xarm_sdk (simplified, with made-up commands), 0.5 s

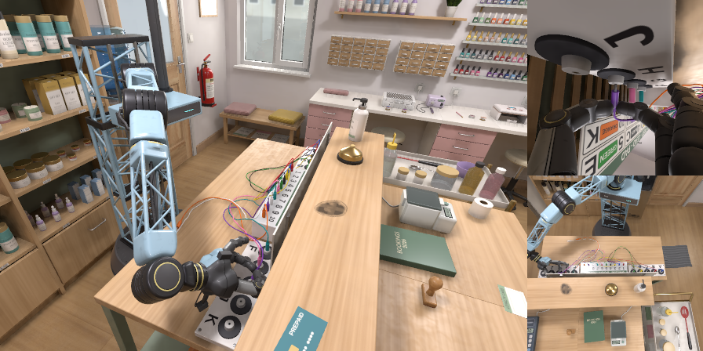R 888 -299 63, 32 82 -46, -93 36 0, 3, tips 0 -15 157, 30 96 176, 0 12 160, -30 94 176. Camera 1168 -727 682, -46 72 -52, 83 56 4
arm.set_servo_cartesian([887.6, -298.8, 63.2, -179.5, 62.3, -110.9])
arm.set_gripper_position(19)
arm.move_thumb(0.0, -15.0, 157.4)
arm.move_index(30.3, 95.5, 175.9)
arm.move_middle(0.0, 11.7, 159.8)
arm.move_ring(-30.3, 94.0, 176.4)

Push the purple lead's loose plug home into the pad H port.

arm.set_servo_cartesian([883.2, -308.4, 61.8, -179.7, 63.0, -111.0])
arm.set_gripper_position(0)
arm.move_thumb(0.0, -8.4, 154.1)
arm.move_index(30.3, 96.1, 175.7)
arm.move_middle(0.0, 1.1, 154.0)
arm.move_ring(-30.3, 94.9, 176.2)
